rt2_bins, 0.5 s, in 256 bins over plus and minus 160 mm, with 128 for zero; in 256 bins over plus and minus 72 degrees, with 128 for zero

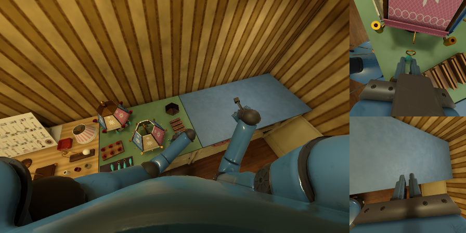R 489 -431 326, 60 -32 -74, 29 -77 57, 13. L 415 -5 75, 13 49 -86, 96 -27 0, 17. Base. Camera 99 -4 934, 54 -3 -84, -6 -100 0

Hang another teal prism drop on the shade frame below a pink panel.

0 128 128 128 128 128 128 220 134 148 120 127 127 129 223 128 128 128
